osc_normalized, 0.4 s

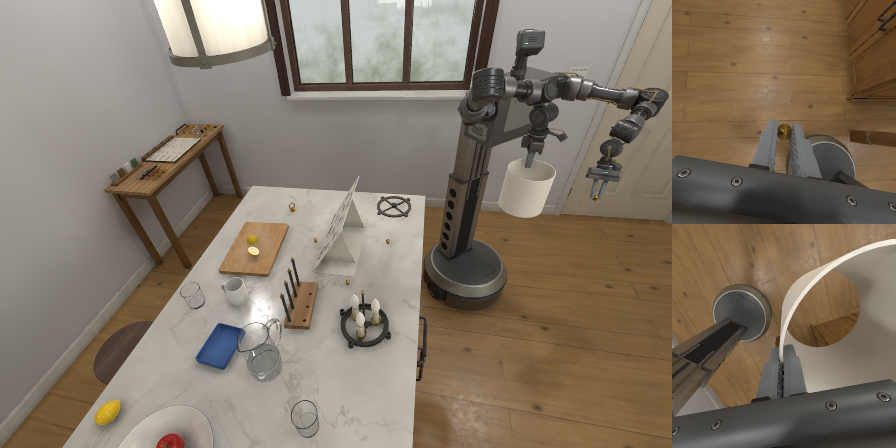R 387 -235 390, 0 0 -100, 71 -71 0, 3. L 527 93 185, 30 -38 -88, -78 -62 0, 16. Base. Camera 1164 -1411 1153, -71 28 -64, 43 90 -9

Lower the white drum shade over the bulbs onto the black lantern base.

[0.000, 0.000, 0.000, 0.000, 0.000, 0.000, 0.99, 0.000, 0.000, 0.000, 0.000, 0.000, 0.000, 1.00, 0.126, -0.002, -0.057]
